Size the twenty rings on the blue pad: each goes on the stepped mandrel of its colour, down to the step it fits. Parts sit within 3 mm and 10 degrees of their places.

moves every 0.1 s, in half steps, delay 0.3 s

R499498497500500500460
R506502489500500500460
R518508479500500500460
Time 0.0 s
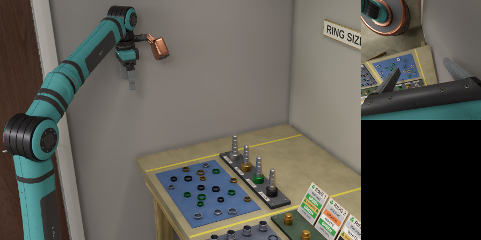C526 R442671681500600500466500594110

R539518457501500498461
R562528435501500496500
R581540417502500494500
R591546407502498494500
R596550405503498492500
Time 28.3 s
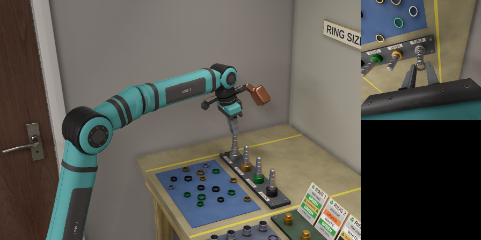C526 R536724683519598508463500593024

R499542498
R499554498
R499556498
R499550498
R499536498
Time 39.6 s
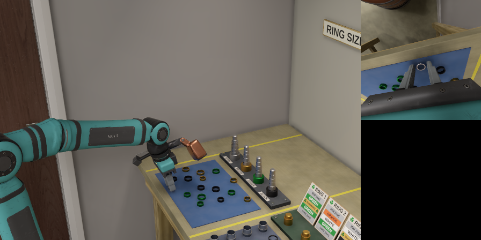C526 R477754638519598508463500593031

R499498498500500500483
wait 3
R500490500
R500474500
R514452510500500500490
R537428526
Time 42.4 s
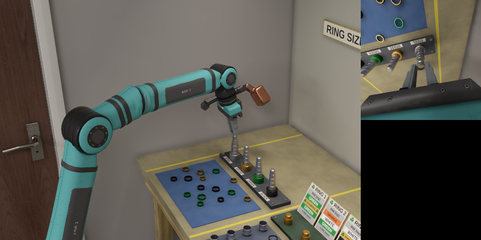C526 R537724683519598508463500593021

R498516500
R498528500
R498532500
R499528498
R500522498
hold
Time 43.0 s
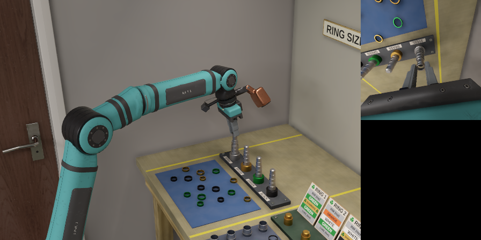C526 R537727683519598508463500593021

hold
hold
R499498498500500500517
hold
hold
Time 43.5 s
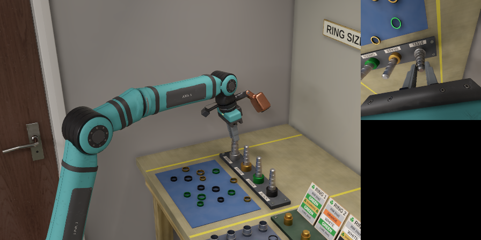C526 R537731683519598508463500593021

hold
R497496497
R486494492
R471494486
R442498470501502498500
R420508459501506498500
R405530445500510500500
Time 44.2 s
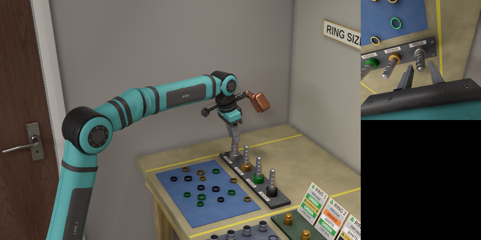C526 R536731683519598508463500593038

R404548439500514500500
R408564434500516502500
R413568435500518500500
R420562439500516500500
R431552447500512500500
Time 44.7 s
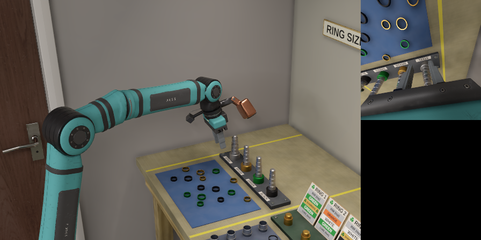C526 R519736674520598507468500595038

R447536461
R465524472500504502500
R480510484
hold
hold
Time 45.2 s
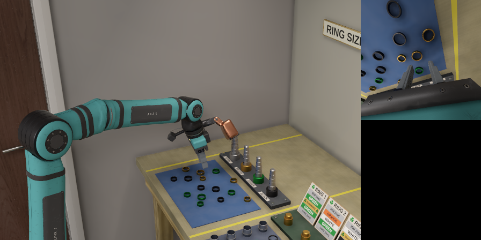C526 R505748663521598505477500597038

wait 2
R498510498
R498520498
R498526498
R500524500
hold
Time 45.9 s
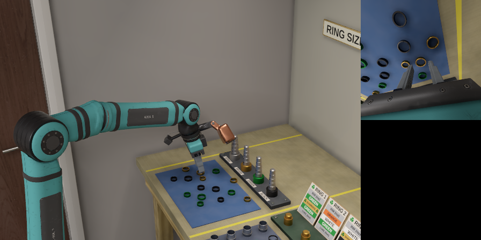C526 R503750662520598505478500597038

hold
R498498498
hold
hold
R498498498500500500483
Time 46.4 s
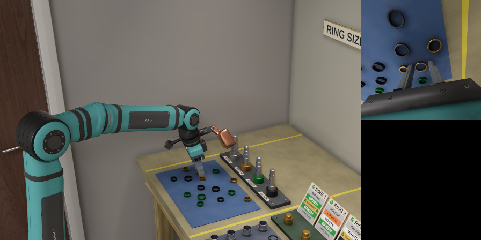C526 R503754662520598505478500597038

hold
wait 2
R500490498
R500476498
R510452497500498498490
R526426497500496498500
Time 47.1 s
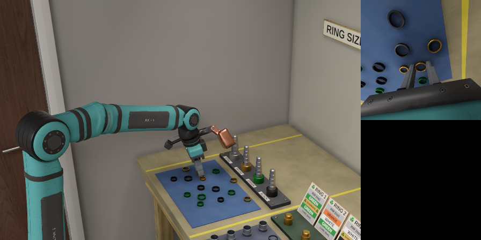C526 R503754662520598505478500597028

R551410497500492500500
R575406498500490500500
R591412498500488500500
R603418498500486500500
R609430498500486500500
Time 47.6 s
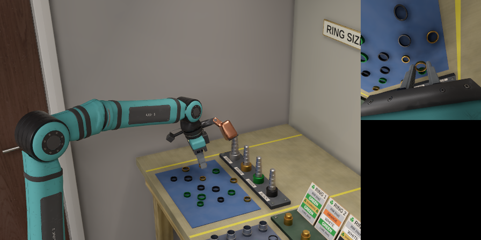C526 R508742662520598505475500597028

R616440498500488498500
R613454498500490498500
R603466498500492498500
R583480496500494500500
R560490498
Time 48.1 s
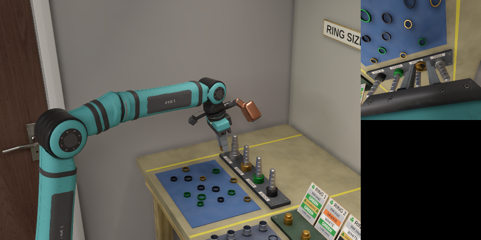C526 R530727662519598507466500594028

R536496497
hold
hold
hold
hold
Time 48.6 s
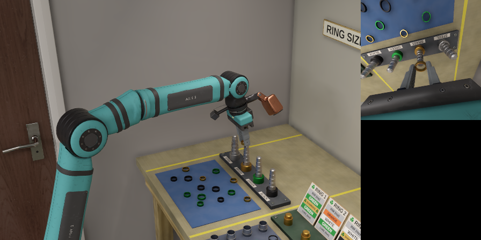C526 R545724662519598507463500593028

R498510500
R498524500
R498544500
R499560498
R499570498
R499572498
